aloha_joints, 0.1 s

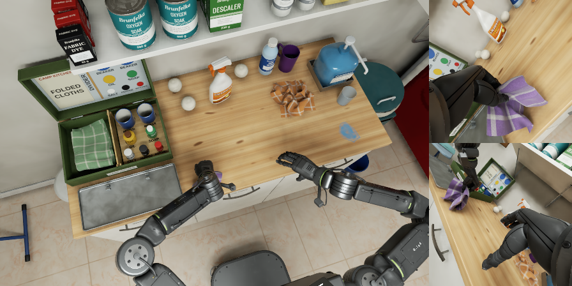R joints 82 77 -75 136 61 -45 38, 464 -175 1073, 30 20 -93, 78 51 36, 81, tips 13 -11 103, 18 89 104, 4 89 105, -11 90 102, -23 88 86. L joints 109 35 -114 108 63 -61 71, 556 101 996, 1 9 -100, -98 18 1, 0, tips 13 -31 105, 18 -43 106, 4 -43 106, -11 -38 103, -23 -40 92. Torso joints 720. Base. Camera 265 172 2077, 35 -12 -93, -30 -95 1
[1.895, 0.610, -1.991, 1.879, 1.094, -1.072, 1.240, 0.00, 0.013, -0.031, 0.105, 0.018, -0.043, 0.106, 0.004, -0.043, 0.106, -0.011, -0.038, 0.103, -0.023, -0.040, 0.092, 1.423, 1.344, -1.312, 2.382, 1.071, -0.792, 0.670, 1.00, 0.013, -0.011, 0.103, 0.018, 0.089, 0.104, 0.004, 0.089, 0.105, -0.011, 0.090, 0.102, -0.023, 0.088, 0.086, 0.720, 0.000, 0.000, 0.000]

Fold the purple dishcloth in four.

[1.867, 0.572, -1.987, 1.766, 1.197, -1.055, 1.133, 0.00, 0.016, -0.058, 0.092, 0.016, -0.028, 0.099, 0.004, -0.034, 0.101, -0.011, -0.038, 0.102, -0.023, -0.040, 0.092, 1.423, 1.344, -1.312, 2.382, 1.073, -0.792, 0.669, 1.00, 0.013, -0.011, 0.103, 0.018, 0.089, 0.104, 0.004, 0.089, 0.105, -0.011, 0.090, 0.102, -0.023, 0.087, 0.086, 0.720, 0.000, 0.000, 0.000]
